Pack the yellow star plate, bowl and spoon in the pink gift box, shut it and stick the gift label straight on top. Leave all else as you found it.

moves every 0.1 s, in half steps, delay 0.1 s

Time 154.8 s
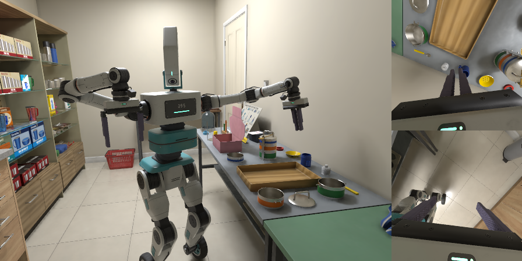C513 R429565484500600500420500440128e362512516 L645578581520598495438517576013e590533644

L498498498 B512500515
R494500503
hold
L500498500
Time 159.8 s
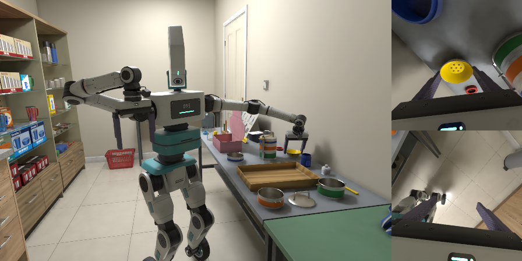C513 R439565478500600500423500436128e371513506 L662631641505591542401500511097e593552643

L500402500500504500500
L500398500500510502500
L502394502500524502500
L506388499500540500500
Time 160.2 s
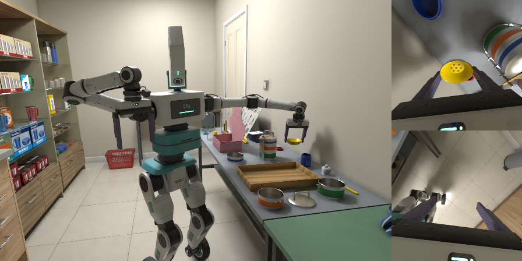C513 R439565478500600500423500436128e371513506 L662610641507591541401500517097e592544649

L506384499502552500500
L506382497502560500500
L507384497500562500500
L507386497500562500500
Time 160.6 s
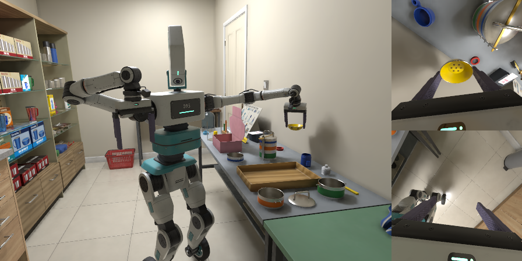C513 R439565478500600500423500436128e371513506 L664584640524591535417501555097e589538659

L505402495502554500500
L503430495502538500500e494482509
L502460498502522500500
L502484500500510500500
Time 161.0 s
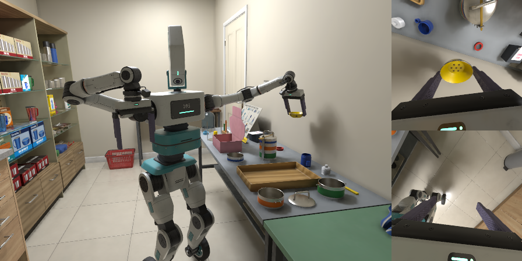C513 R439565478500600500423500436128e371513506 L665565640534591525441500581097e586534664

hold
hold
L500500498
hold
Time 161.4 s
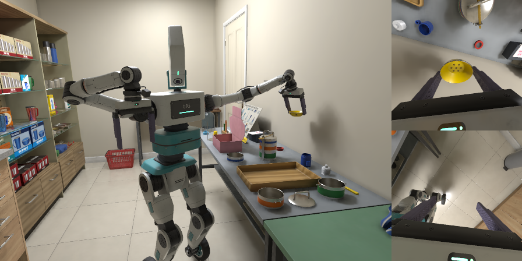C513 R439564478500600500423500436128e371513506 L665564640535591524443500582097e586534665

B499500501
B493500507
B483500520
L497498507 B471499535
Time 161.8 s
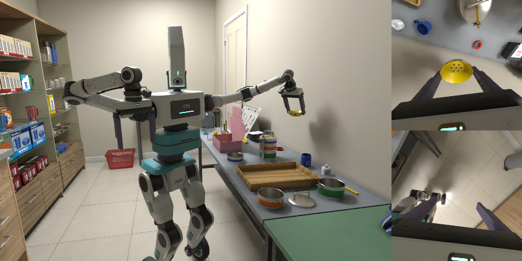C513 R440565478500600500424500435128e371513506 L663564643534591525442500581097e585533666

R499498504 B459498549
R500498502 L497498507 B450497559
B444497566
L498498502500500500500 B441496571
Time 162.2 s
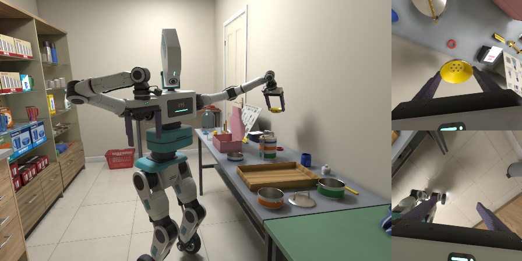C513 R447564490500600500435500424128e374513506 L641564689530591530430500571097e563534695

R500500500 B440496573
B441496571
B445497566
B452497558
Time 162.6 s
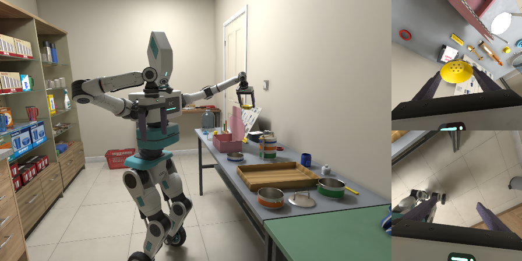C513 R452564508500600500453500412128e379513508 L599564744523591535416500554097e522534733

L501500496 B461498548
B471499535
R502502498 B483500521
R500502498 L504502497 B492500506
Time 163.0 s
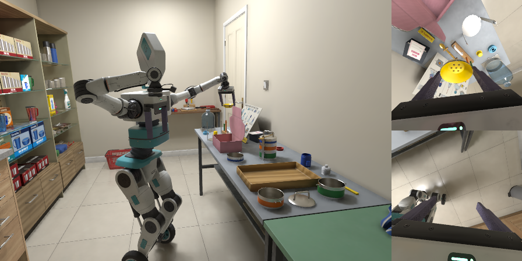C513 R454564519500600500466500406128e381513509 L568564772519591538410501543097e489534753

L507502495 B488500494
B474500484
L494496501 B459501476
R490496502 L493494503 B449501471
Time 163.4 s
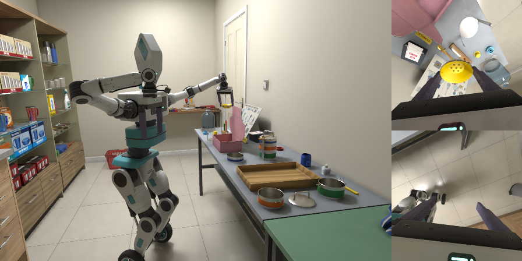C513 R444565520500600500463500407128e374513511 L565565770518591538411499545097e485533754

L498498500 B447501471
B453501475
B466501481
R506500501 L502502502 B482501489
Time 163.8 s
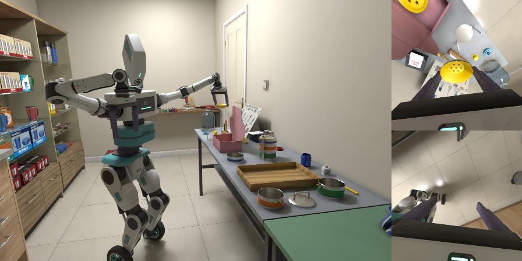C513 R413564526500600500456500410128e343514523 L554564765522591536415500552097e474533756

hold
hold
hold
hold
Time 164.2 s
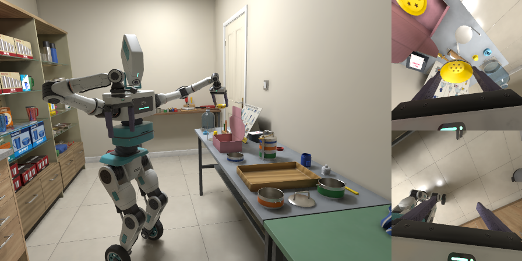C513 R410565527500600500455500411128e336513526 L554564764522591536415500553097e472533757

hold
hold
L499502496
L498510480500506500500
